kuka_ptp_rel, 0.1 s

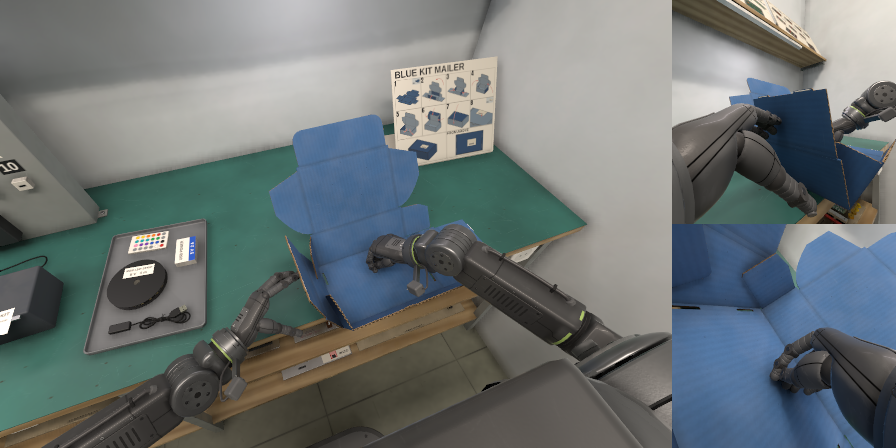R joints -8 48 -12 118 47 -48 -3, 432 -236 814, 10 10 -99, 85 50 14, 0, tips 12 47 102, 20 38 100, 2 40 102, -11 43 102, -23 45 92. L joints 24 42 -74 111 68 14 10, 376 -43 878, 4 -90 -44, -77 25 -59, 81, tips 12 12 103, 18 -96 101, 4 -90 104, -10 -90 101, -23 -88 86. Torso joints 733. Base. Head -20 50. Camera 124 -26 1399, 60 -22 -77, -34 -94 0

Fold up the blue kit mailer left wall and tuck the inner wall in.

R: PTP_REL {A1 -1.40, A2 1.16, A3 1.62, A4 1.48, A5 1.57, A6 0.35, A7 0.55}
R: GRIP(5.1)
L: PTP_REL {A1 3.77, A2 0.69, A3 -3.57, A4 -2.16, A5 -1.81, A6 2.66, A7 8.42}
L: SET_thumb({thumb_x 0.0, thumb_y 1.3, thumb_z -0.5})
L: SET_middle({middle_x 0.0, middle_y -1.2, middle_z -0.5})
L: SET_ring({ring_x 0.0, ring_y -1.0, ring_z -0.4})
L: SET_little({little_x -0.2, little_y -2.8, little_z -1.8})
